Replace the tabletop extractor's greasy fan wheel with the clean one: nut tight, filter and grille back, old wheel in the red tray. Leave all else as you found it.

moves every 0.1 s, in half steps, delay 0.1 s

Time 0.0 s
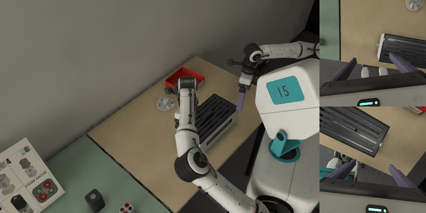C544 R585737501500600500545500589128e658683513 L515733450500600500545500589128e514677376

hold
B500500497
B500500490
B500500479
B500500468
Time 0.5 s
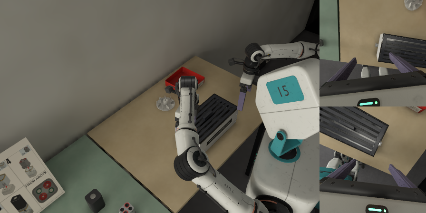C544 R588737501500600500548500588128e662683511 L517733453500600500548500588128e513677379

R502500501 L502500501 B500500459
B500500450
L501500502 B500500442
B500500436
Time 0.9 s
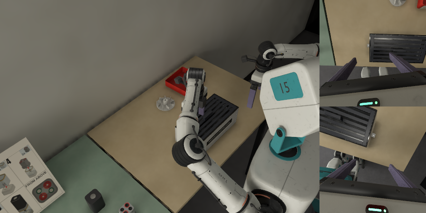C544 R605737503500600500561500580128e679683502 L527733467500600500560500580128e513677394

B500500430
R502500499 B500500426
L502500499 B500500423
B500500422
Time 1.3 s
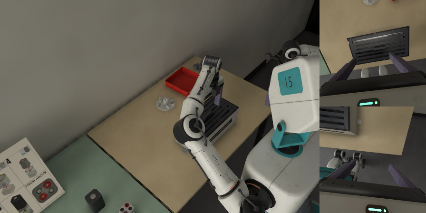C544 R630737502500600500577500564128e702684484 L546733483500600500577500564128e515677416

B500500422
B500500424
B500500427
B500500431
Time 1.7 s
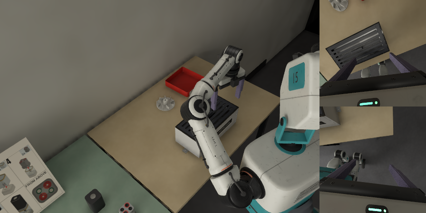C544 R655737494500600500590500544128e721684460 L569733496500600500590500545128e523677437

B500500436
B500500443
R498500501 B500500452
B500500461
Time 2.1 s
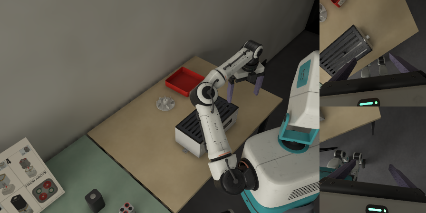C544 R672737484500600500596500528128e730684439 L587733501500600500596500528128e532677452

L498500501 B500500470
B500500480
L498500501 B500500490
R498500501 B502500503
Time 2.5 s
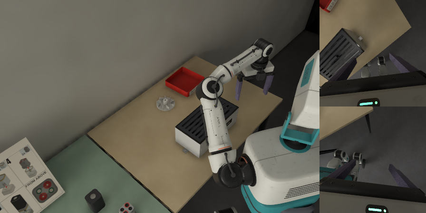C544 R678737480500600500598500521128e733683431 L595733502500600500598500522128e536677457

L498500501 B508500518
B515500534
R497500505 L497502503 B522501547
B527502558
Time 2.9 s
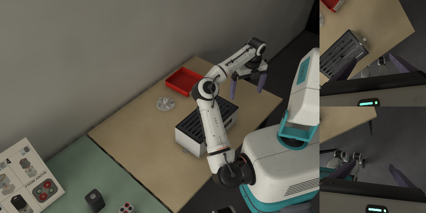C544 R668737492500600500595500530128e727683448 L583733506500600500595500531128e529677455

B530502565
R498500501 L498500499 B531502569
B531502569
B530502565
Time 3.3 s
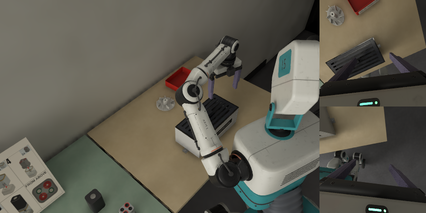C544 R641737515500600500587500549128e709683484 L555733511500600500587500550128e513677450

B526501557
B521501547
L502498499 B514501533
B507500517
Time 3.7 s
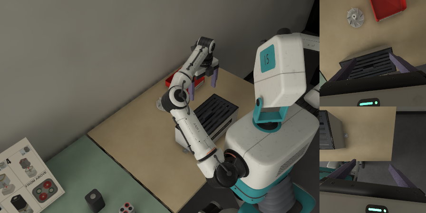C544 R620737527500600500579500562128e691682507 L535733511500600500579500562128e503677444

R504500499 L504500501
hold
hold
hold
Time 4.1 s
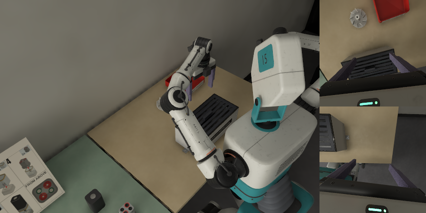C544 R620737528500600500578500562128e691683508 L535733511500600500578500562128e503678444

hold
hold
L489502480500506500460
L473506460500514500460
L457508439500520500460
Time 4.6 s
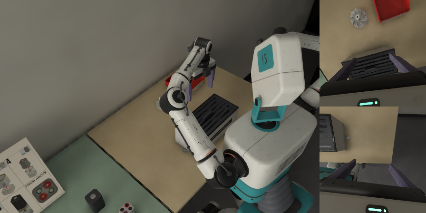C544 R620737528500600500578500562128e691683508 L533733508500600500580500560128e498678441

L449512424500524500460
L445512415500528500460e434508422
L444512413498530499460e439510419
L444512413498528499476
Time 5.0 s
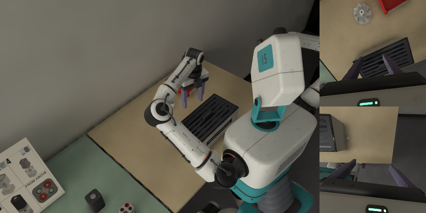C544 R620737528500600500578500562128e691683508 L522736492500600501590500543055e484680424

L444512413498528501500
L442512412498530501500
L442512414498530501500
L442512414496528501500e470530411
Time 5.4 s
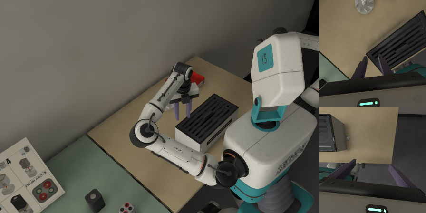C544 R620737528500600500578500562128e691683508 L510738473500600501598499522041e473687405

L444512413496528501500e478530409
L444512413498528501500
L445512415498528501500
L448510421498526501500
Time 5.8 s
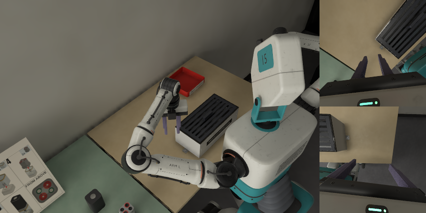C544 R620737528500600500578500562128e691683508 L497741454500600501600500501041e469695384

L455508431498522501500
L466508449498516501500
L477506469498512501500
L490502484
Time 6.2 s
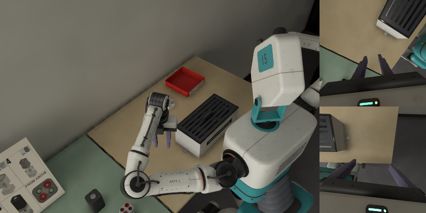C544 R620737528500600500578500562128e691683508 L488743441501600501599500485041e469702372

hold
hold
hold
hold
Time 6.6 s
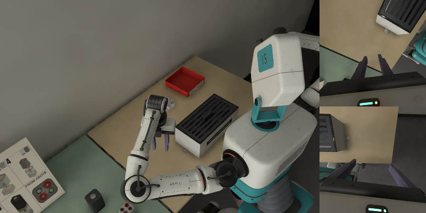C544 R620737528500600500578500562128e691683508 L488743439500600500599500484041e469702371

R500500500499504502500
R499502502497508505500
R499502504496514507500
R498504507495520512500
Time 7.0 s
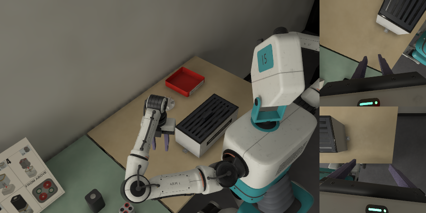C544 R619737528497600498581503559128e692685509 L488743439500600500599500484041e469702371

R496506507491524515500
R492508508490528517500
R488508509486532518500
R484510508482534519500
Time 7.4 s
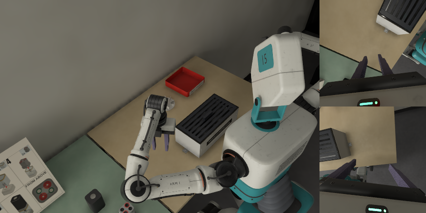C544 R618739530485599493590517541128e696697511 L488743439500600500599500484041e469702371

R475512507478536520500
R466512505474534519500
R457512503472532518500e490572532
R446512500469532516500e475582540
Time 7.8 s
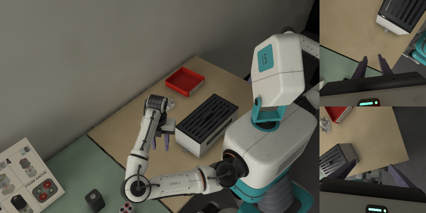C544 R612741531467593482593535511128e696712516 L488743439500600500599500484041e469702371

R434510495466528513500e460578546 Le501500502
R426506486465524509500e445568552
R416498479466520505500e430556556
R412496472467516498500e418544557
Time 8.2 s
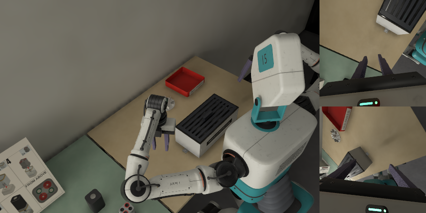C544 R597743529454583468589542482128e684728528 L488743439500600500599500484041e469702371

R407490462469512492500e409528555 Le503492497
R407486454474510486500e402512551
R408484448481508482500e396494546
R412484440486508479500e390480539
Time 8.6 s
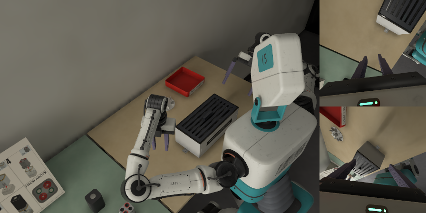C544 R576740520458578454590529466128e662731540 L488743439500600500599500484041e470701371

R419484436493508475500e390466531
R427486434499510471500e394450522
R437490434506512469500e398440512 L500500500
R445496440513512472500e405432500
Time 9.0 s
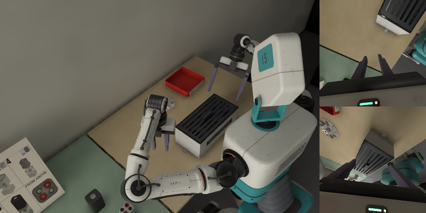C544 R559738506472584453591507460128e637720545 L488743439500600500599500484041e470701371

R453500446518514473500e415430491
R461504452520518474500e423428483
R469504461523518477500e432430477
R475506469526518481500e441434472
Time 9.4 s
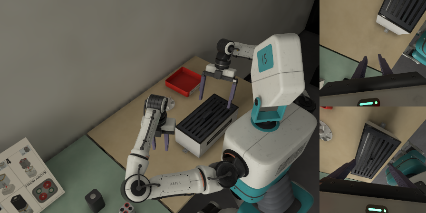C544 R549738495488594468586494449128e619704541 L487743439500600500599500484041e469701371

R479508476527520485500e450436468
R483508484524518488500e458444468
R487508491522516490500e465454470
R490506494519514493500e472462472
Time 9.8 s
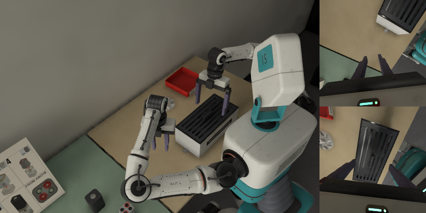C544 R545740490497599488577495437128e609692534 L487743439500600500599500484041e470701371

R493504496515512496500e479470476
R494502500512508497500
R496502501508504498500
hold
